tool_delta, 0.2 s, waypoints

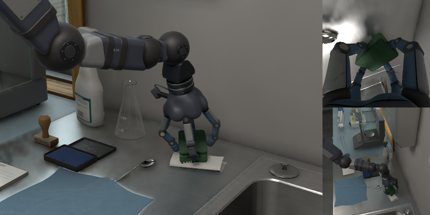R 78 543 1157, 20 97 15, 98 -20 -5, 63, tips 0 -40 147, 46 0 147, 0 39 146, -47 1 147. Base. Camera 1498, 0 36 93, 100 0 0

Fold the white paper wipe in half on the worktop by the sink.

R504495502505498482499t500501500i495500499m500500500r505500500 B500500500
